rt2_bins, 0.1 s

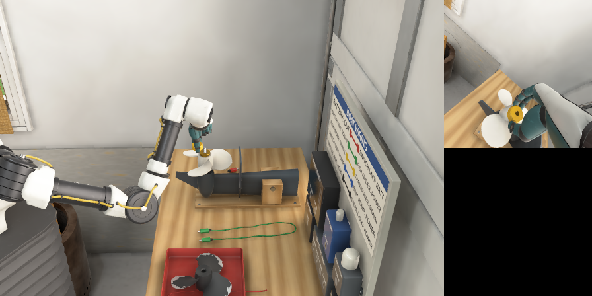R 570 -356 1081, 10 2 -99, 79 61 10, 30, tips 15 24 124, 24 69 125, 6 69 126, -10 43 56, -22 42 51. Base. Camera -476 -1126 1872, 71 46 -53, 54 -84 -1

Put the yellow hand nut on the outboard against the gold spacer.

0 134 128 129 126 131 142 214 128 128 128 128 128 128 128 128 128 128 128 128 128 128 128 128 128 128
